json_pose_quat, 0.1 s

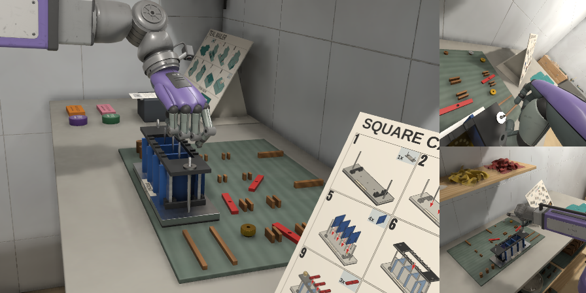R 612 -89 955, 0 0 -100, 27 -96 0, 17, tips 17 23 104, 17 73 105, 6 36 86, -9 32 79, -18 32 70. Base. Camera 288 -841 1229, 43 84 -32, 90 -44 4
{"arm": {"position": [0.612, -0.089, 0.955], "rotation": [0.002, 0.991, 0.135, 0.001], "gripper": 0.017, "thumb": [0.017, 0.023, 0.104], "index": [0.017, 0.073, 0.105], "middle": [0.006, 0.036, 0.086], "ring": [-0.009, 0.032, 0.079], "little": [-0.018, 0.032, 0.070]}, "base": [0.000, 0.000, 0.000]}

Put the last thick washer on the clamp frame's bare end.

{"arm": {"position": [0.612, -0.088, 0.955], "rotation": [0.002, 0.991, 0.136, 0.002], "thumb": [0.016, 0.022, 0.105], "middle": [0.006, 0.036, 0.087], "ring": [-0.009, 0.031, 0.078], "little": [-0.018, 0.033, 0.070]}, "base": [0.000, -0.002, 0.000]}
